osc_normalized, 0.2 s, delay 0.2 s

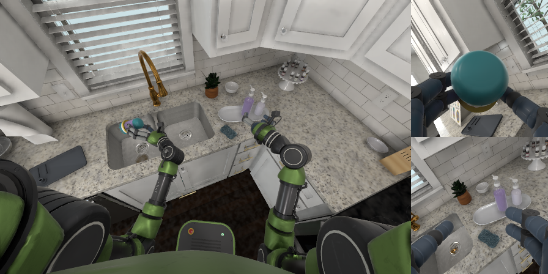R 545 -166 1318, 91 6 -41, -4 -97 -24, 64, tips 0 -41 145, 12 40 147, -12 40 147. L 504 365 1249, 28 93 25, 80 -9 -59, 38, tips 0 27 144, 12 -29 146, -12 -28 146. Base. Head 5 57. Camera 103 5 1828, 54 5 -84, 9 -100 0

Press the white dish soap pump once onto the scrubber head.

[0.000, 0.000, 0.000, 0.000, 0.000, 0.000, -0.01, 0.000, 0.000, 0.000, 0.000, 0.000, 0.000, 0.000, 0.000, 0.000, -0.001, 0.003, 0.000, 0.000, 0.000, 0.000, 0.64, 0.000, 0.000, 0.000, 0.000, 0.000, 0.000, 0.000, 0.000, 0.000, 0.005, 0.007, -0.011, 0.000, 0.000]
